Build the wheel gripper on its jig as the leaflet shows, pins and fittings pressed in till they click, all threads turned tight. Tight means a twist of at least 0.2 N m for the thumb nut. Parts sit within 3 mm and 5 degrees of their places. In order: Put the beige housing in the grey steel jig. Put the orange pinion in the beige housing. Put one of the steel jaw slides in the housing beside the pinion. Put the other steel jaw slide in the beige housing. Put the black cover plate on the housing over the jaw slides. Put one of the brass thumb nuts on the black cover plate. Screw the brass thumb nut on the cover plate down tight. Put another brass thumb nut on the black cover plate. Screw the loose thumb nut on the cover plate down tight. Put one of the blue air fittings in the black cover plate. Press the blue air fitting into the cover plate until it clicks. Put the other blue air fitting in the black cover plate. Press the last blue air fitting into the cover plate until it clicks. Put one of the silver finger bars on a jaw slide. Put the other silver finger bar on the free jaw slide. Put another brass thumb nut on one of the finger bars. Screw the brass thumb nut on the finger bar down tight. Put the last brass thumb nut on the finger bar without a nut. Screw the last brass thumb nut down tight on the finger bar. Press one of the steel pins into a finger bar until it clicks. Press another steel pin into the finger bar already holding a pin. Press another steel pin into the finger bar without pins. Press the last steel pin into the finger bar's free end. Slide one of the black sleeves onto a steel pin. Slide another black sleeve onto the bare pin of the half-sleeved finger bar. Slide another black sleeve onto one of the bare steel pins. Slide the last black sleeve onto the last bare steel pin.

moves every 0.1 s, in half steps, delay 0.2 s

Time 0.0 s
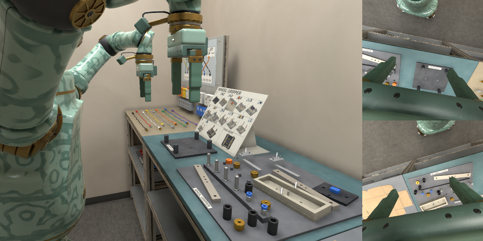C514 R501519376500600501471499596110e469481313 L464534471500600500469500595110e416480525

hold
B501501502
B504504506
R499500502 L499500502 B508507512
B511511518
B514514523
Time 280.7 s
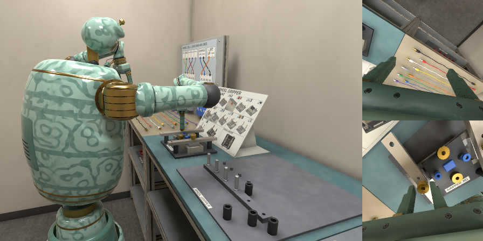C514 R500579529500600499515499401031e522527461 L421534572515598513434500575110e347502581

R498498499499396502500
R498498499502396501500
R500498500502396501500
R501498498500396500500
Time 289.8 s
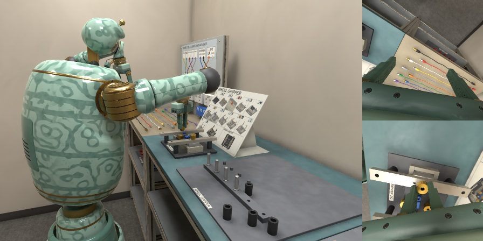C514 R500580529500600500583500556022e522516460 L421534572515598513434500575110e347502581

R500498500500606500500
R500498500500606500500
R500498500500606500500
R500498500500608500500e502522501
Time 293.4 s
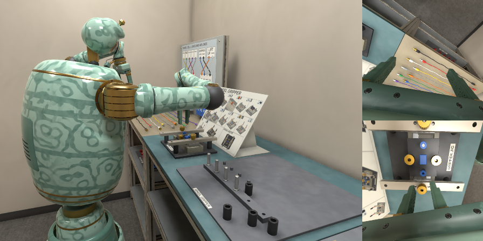C514 R504571516500600500418500443029e528529449 L421534572515598513434500575110e347502581

R532504395498500499495
R532504395
R534504395
R534504395
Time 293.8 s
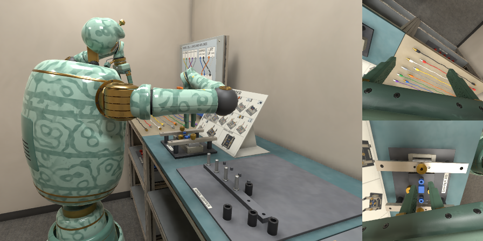C514 R510571497500600500418500443024e533530427 L421534572515598513434500575110e347502581

R532504395
R532504395
R532504395
R530504398
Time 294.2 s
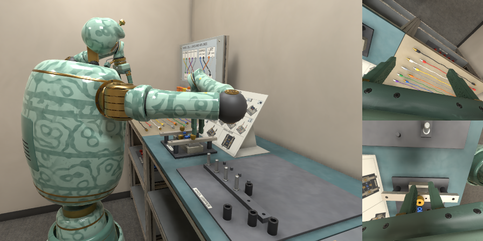C514 R518572472500600500418500443024e531529402 L421534572515598513434500575110e347502581

R527508408499498502500
R520522437
R510532468498500499500
R504524489
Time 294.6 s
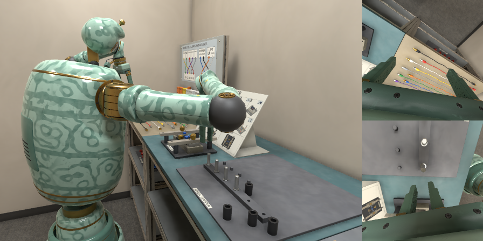C514 R524574454500600501418500443024e522529382 L421534572515598513434500575110e347502581

hold
hold
hold
R498516499
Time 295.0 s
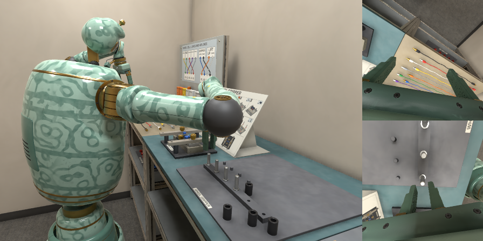C514 R525578452500600500418500443024e521530380 L421534572515598513434500575110e347502581

R499530502
R500536500
R498536499
R498534499
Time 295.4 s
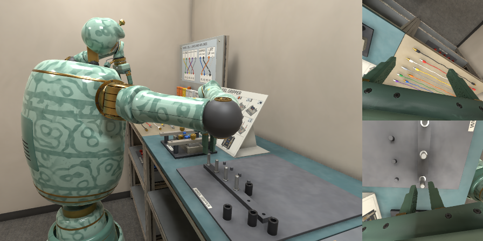C514 R525584452500600499418499443024e521531380 L421534572515598513434500575110e347502581

R500530500
R500528500
R498526499
R498516499
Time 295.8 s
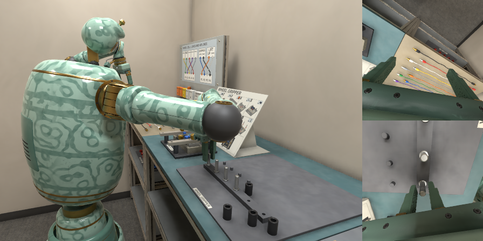C514 R524590452500600499418500443024e521533380 L421534572515598513434500575110e347502581

hold
hold
R501498498500500500476
hold
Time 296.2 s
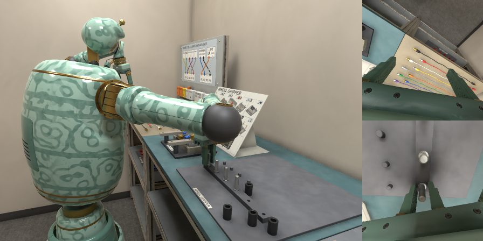C514 R524592452500600499418500443022e521534380 L421534572515598513434500575110e347502581

hold
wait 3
R499478502
R502458507
R505450529
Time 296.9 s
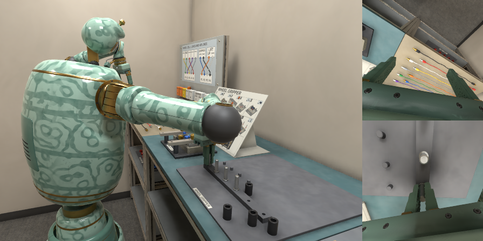C514 R524592452500600499418499443011e521533380 L421534572515598513434500575110e347502581

R511452556
R516462581
R520472595
R521476599
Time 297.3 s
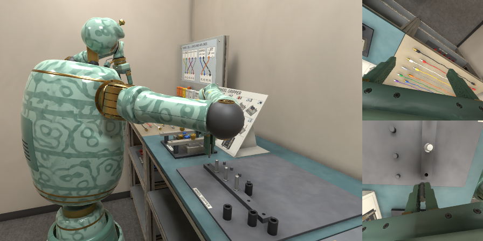C514 R527581463499600499418499443011e527533392 L421534572515598513434500575110e347502581

R518476600
R520476601
R521476599
R520478595
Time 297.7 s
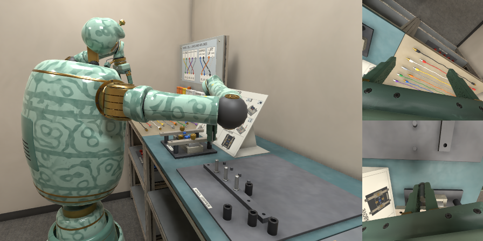C514 R531577482499600499418499443011e533531414 L421534572515598513434500575110e347502581

R518484588
R512504561
R507524530
R504522508
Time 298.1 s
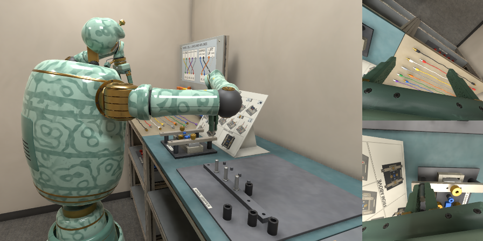C514 R535574503499600499418499443011e532529432 L421534572515598513434500575110e347502581

hold
hold
hold
R499502497
